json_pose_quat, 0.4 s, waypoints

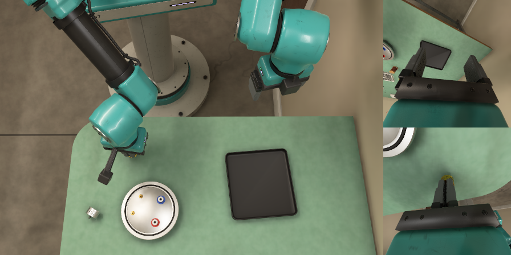R 651 -96 894, 0 0 -100, -34 -94 0, 4. L 622 249 1056, -2 -3 -100, -7 100 -2, 83. Camera 944 11 1769, -34 6 -94, 18 98 -1
{"right": {"position": [0.651, -0.096, 0.894], "rotation": [0.001, 0.985, -0.171, 0.001], "gripper": 0.004}, "left": {"position": [0.622, 0.249, 1.056], "rotation": [0.012, 0.036, -0.999, 0.012], "gripper": 0.083}}

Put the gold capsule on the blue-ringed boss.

{"right": {"position": [0.617, -0.102, 0.931], "rotation": [-0.049, 0.981, -0.174, -0.068], "gripper": 0.000}, "left": {"position": [0.640, 0.208, 1.034], "rotation": [0.103, 0.255, -0.959, 0.075], "gripper": 0.062}}
